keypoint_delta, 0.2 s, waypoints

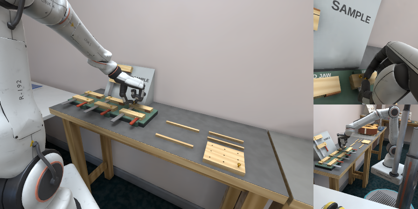R -99 346 733, 8 100 4, 90 -9 43, 0, tips 24 54 153, 26 80 156, 10 64 89, -14 60 80, -31 59 72. Base. Camera 392, 3 42 91, 100 -6 0

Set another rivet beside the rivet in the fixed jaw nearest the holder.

R500503500500500500500500500t501507497i501493497m500500500r500500500l501499500 B500500500
